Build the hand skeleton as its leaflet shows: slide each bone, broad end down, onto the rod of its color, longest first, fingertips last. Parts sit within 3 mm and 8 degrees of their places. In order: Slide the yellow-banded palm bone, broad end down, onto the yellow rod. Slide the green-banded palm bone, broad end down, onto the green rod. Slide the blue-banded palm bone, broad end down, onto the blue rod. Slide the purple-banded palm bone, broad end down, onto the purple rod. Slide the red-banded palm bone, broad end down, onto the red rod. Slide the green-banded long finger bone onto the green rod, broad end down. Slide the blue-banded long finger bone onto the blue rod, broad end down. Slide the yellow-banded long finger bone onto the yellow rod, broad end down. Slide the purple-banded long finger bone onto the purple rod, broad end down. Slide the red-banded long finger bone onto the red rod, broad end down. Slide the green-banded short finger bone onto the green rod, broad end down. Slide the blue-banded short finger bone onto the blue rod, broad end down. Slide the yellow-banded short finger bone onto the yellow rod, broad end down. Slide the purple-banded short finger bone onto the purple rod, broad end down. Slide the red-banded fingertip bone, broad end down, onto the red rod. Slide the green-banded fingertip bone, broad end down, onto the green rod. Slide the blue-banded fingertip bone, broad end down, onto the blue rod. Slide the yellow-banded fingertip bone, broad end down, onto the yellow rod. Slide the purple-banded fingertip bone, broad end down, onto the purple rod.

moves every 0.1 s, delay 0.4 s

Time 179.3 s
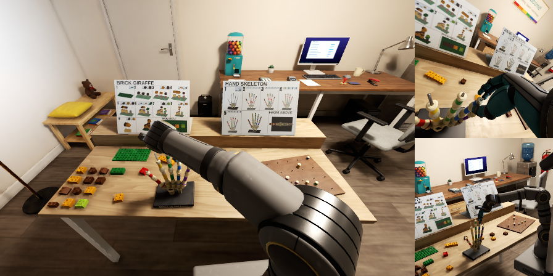C538 R477601357479597512556502583023t513522605i521557605m505558606e530551271

R568513517499505499500
R567519516499505499500
R566522516499506498500
R565525516499506498500
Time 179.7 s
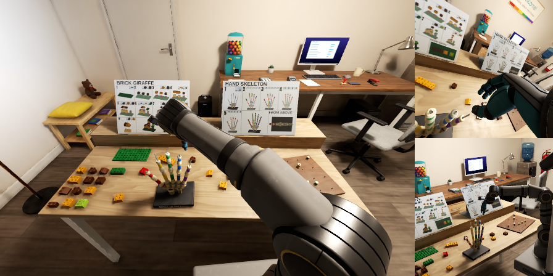C538 R489591359479597512558502581024t513521604i521557605m505558606e534550268

R565526516499506498500
R565527516500506499500
R564528515500506499500
R564529515499506499500
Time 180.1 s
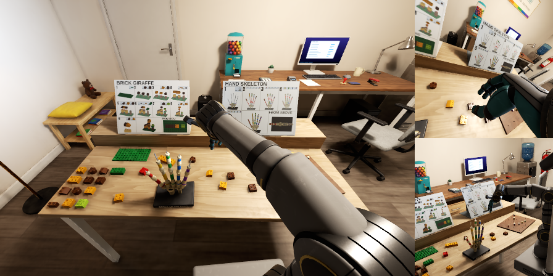C538 R512596364481597512563502578024t513521604i521557605m505558606e538550264

R563529515499506498500
R564529516499506498500
R563529516500506498500
R563529516500506498500
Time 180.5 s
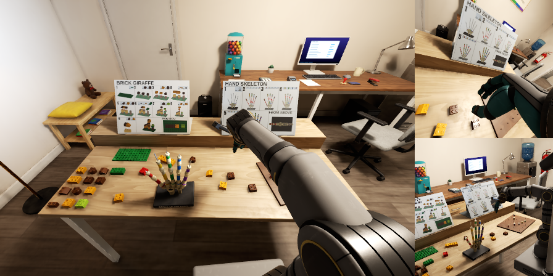C538 R534605369483598513568502573024t513521604i521557605m505558606e539550265

R563529515499506498500e496507535
R563529515499506499500
R563528516499506498500
R564528516500506498500
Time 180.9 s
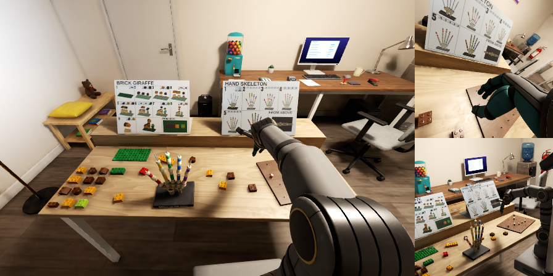C538 R559617375486598512574502568024t513521604i521557605m505558606e538551275

R564529516500506498500
R563529516500506499500
R563530516500505499500
R561530516500505499500
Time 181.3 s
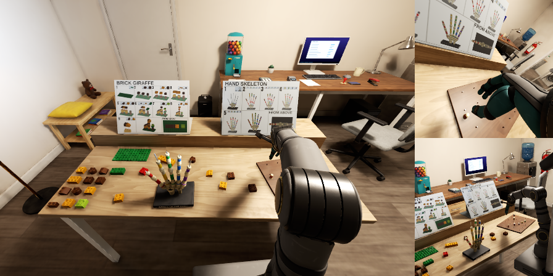C538 R577626378488599512578502563024t513521604i521557605m505558606e538554285

R559531516500504499500
R551529515500504499500
R542527514501503499500
R527521511501502499500
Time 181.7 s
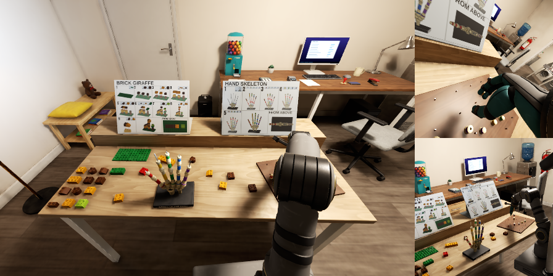C538 R602637384491599512582501557024t513521604i521557605m505558606e547563302

R515516508
hold
R502504502
hold
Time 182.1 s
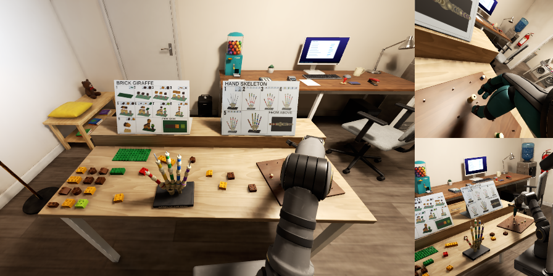C538 R618646388492599511585501553024t513521604i521557605m505558606e555572309

R499500501500501500500
hold
hold
hold
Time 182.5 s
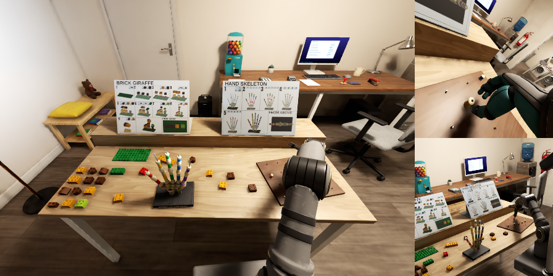C538 R622650390493599512585500553024t513521604i521557605m505558606e558576311

hold
hold
hold
R500500499
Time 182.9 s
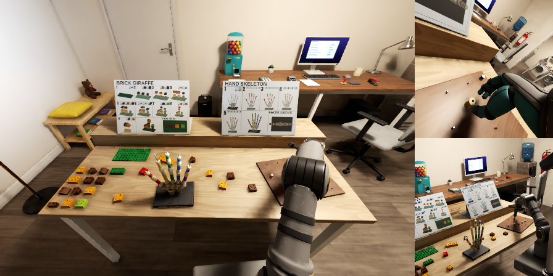C538 R622650390493599512585500552024t513521604i521557605m505558606e558576312

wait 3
R498505502
R496511504
R495516505
R495516504
R497510503
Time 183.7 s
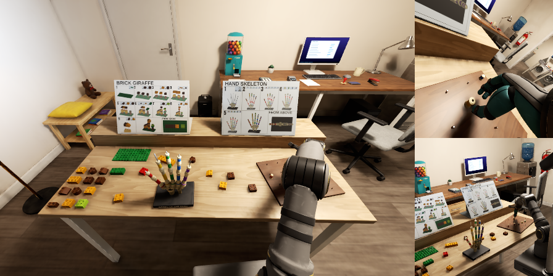C538 R622650390493599512585500552024t513521604i521557605m505558606e558576311

hold
hold
Rt500503500i499497500m500497500
Rt500505500i499495500m500494500
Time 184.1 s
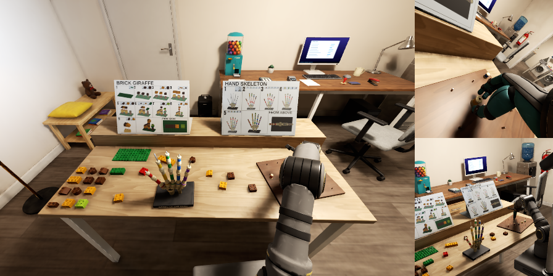C538 R620655391493599512585500552024t513521604i521557605m505558606e557578313

Rt500505500i500495500
Rt500505500i500495500m500494500
Rt500504500i500495500m500494500
R500500500t500504500i500495500m500494500
Rt500504500i500494500m500494500
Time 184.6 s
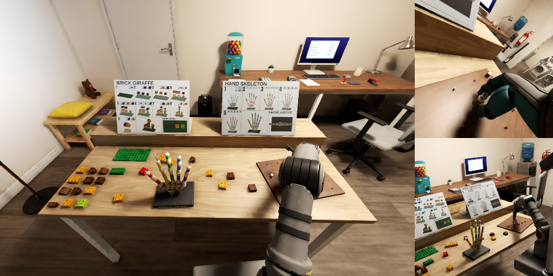C538 R620656391493599512585500552020t513523605i520555605m505556606e557578314

Rt500505500i500494500m500494500
Rt500503499i499498499m500498499
Rt500506498i499498498m500498498
hold
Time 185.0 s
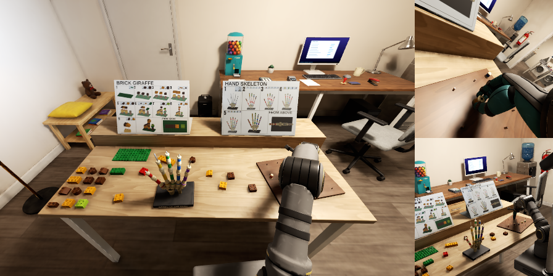C538 R620656391493599512585500552008t513528605i520549606m505548606e557578314

hold
hold
R500493500
R498485500
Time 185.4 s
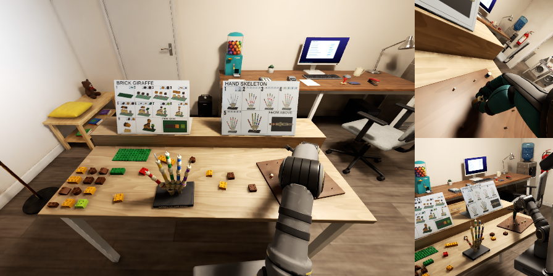C538 R620656391493599512585500552005t513529605i520547606m505546606e557578314

R490474498500499500500
R478467495500498499500
R462463491500496499500
R450462488500496499500
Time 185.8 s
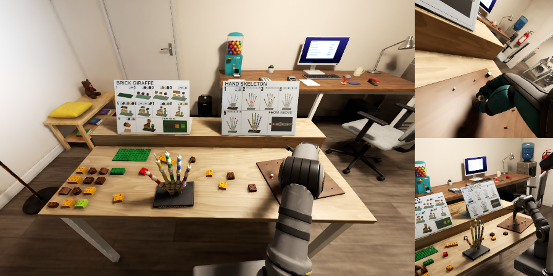C538 R620655391493599512586500552005t513530605i520548605m506547606e557578314

R442464487499495499500
R440466486499495498500
R438468486499495498500
R438468486499495498500
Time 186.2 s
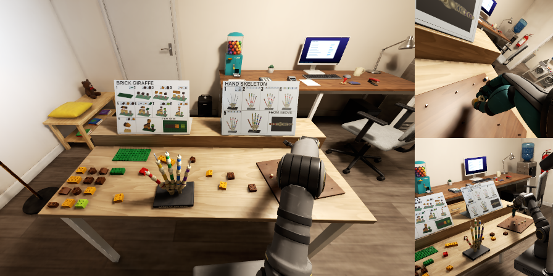C538 R614645390493599512584499554005t513530605i520548605m506547606e552571310

R438468486499494499500
R438468486499494499500
R438468485499494499500
R437468485499494498500
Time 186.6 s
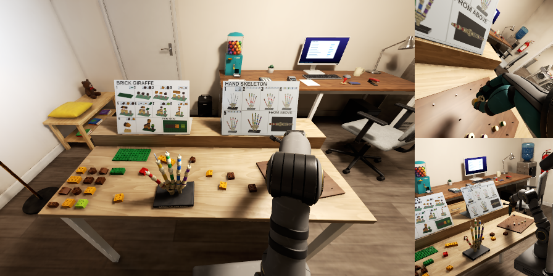C538 R594634386495599512581497559005t513530604i520548605m506547606e540561299

R437468486499494498500
R438468486499494498500
R438468486499494498500
R438468486499494498500
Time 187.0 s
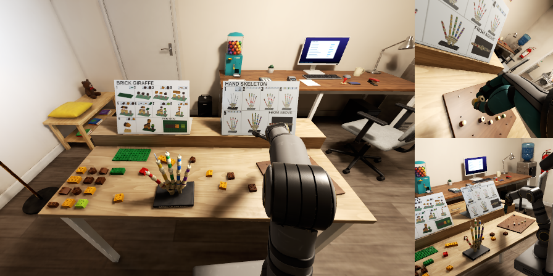C538 R570621381496599511576496565005t513530604i520548605m506547606e534553282

R438468486499493498500
R437468486499493498500
R437469486499493498500t502505498
R437470486500494498500
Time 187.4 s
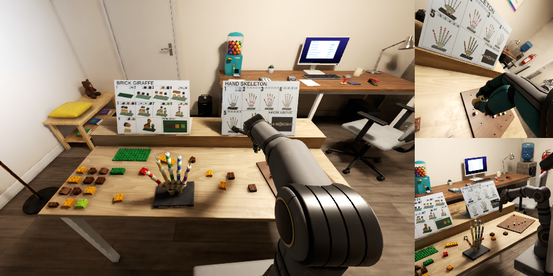C538 R551612377498599510572495569005t513530604i520548605m506547606e536551275

R437472486500494498500
R436473486500494498500
R435476486499494498500
R435478485499494498500
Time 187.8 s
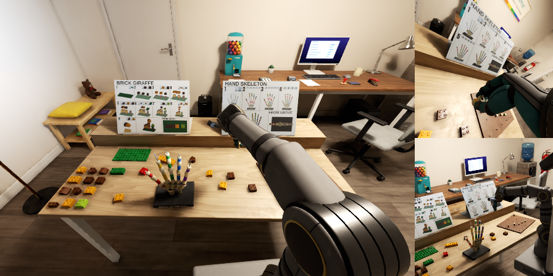C538 R527600371500600509565493576005t513530604i520548605m506547606e536550271

R434481485499494498500
R433484485499494498500
R433488485500494499500t500504499
R433492485500495499500
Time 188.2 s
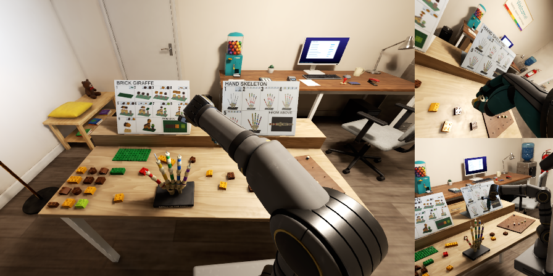C538 R505591367502600509560491580005t514530604i520548605m506546605e530551273

R433497485500495499500
R435502485499495498500
R443508487499496499500
R454513489500496499500
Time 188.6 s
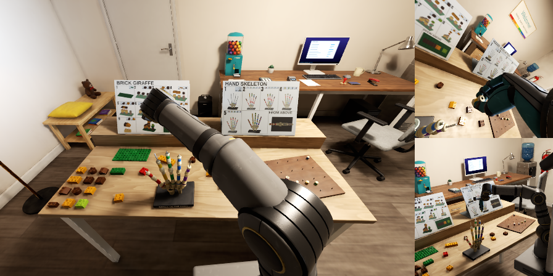C538 R485586362504600509554491583005t514530604i520548605m506546605e523553276

R471515494
R486514496
R496509499
hold
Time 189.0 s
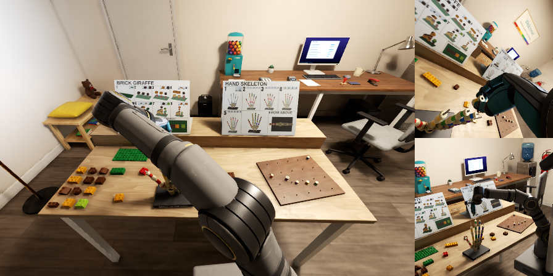C538 R462586357505599508549490586005t514530604i520548605m506546605e510559281

hold
hold
hold
hold
